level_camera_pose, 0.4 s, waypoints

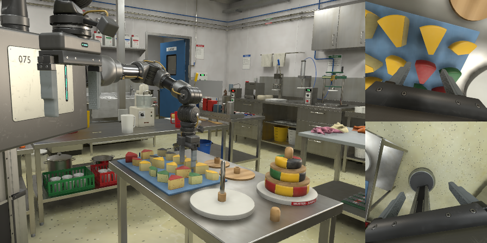R -192 56 523, 0 100 0, -29 0 -96, 110. L 28 365 1221, 0 100 -1, 55 0 -84, 75. Base. Camera 439, 0 15 99, 100 -2 0
R452514381500600500471500404110 L507591555500600499555500416075 B500500500

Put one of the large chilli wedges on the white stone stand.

L507600555500600499556500417075
